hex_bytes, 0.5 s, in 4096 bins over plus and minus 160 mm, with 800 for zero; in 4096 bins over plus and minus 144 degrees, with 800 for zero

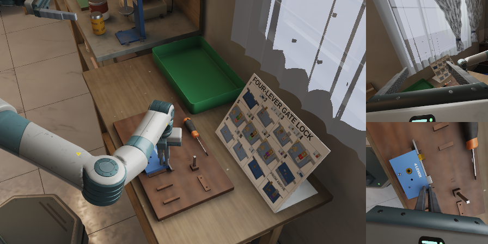R -74 1069 819, 0 100 1, 100 1 -5, 8. L -357 613 1145, 99 7 -14, -15 12 -98, 128. Base. Camera 1125, 0 72 69, 100 0 0

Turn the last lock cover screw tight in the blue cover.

8008008007FD8016B6D1E800800800800800800000800800800
